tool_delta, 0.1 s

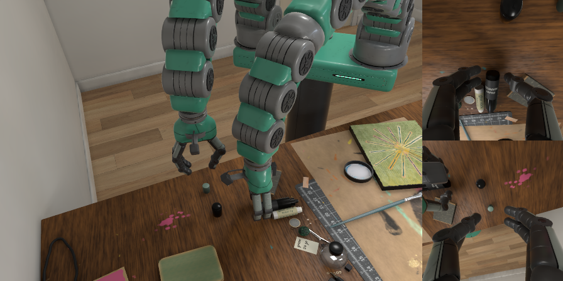R -69 584 584, 0 100 0, -100 0 -8, 40, tips 0 -29 145, 12 28 146, -12 28 146. L 62 683 535, 0 100 1, -17 -1 99, 39, tips 0 29 145, 12 -28 146, -12 -28 146. Camera 710, -5 66 75, 100 7 0

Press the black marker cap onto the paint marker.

R500500500500500500499t500500500i500500500m500500500 L499500508500500500501t500500500i500500500m500500500
